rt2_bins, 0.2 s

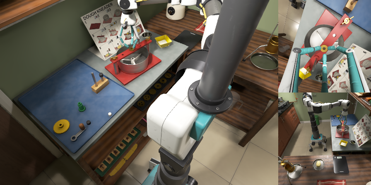R 565 -392 1001, 0 0 -100, 100 -5 0, 27, tips 0 -21 199, 17 10 199, -17 10 199. Base. Camera -73 263 1677, 43 -47 -78, -77 -63 -5

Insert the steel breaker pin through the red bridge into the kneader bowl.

0 130 151 135 128 128 128 202 128 128 128 128 128 128 128 128 128 128 128 128
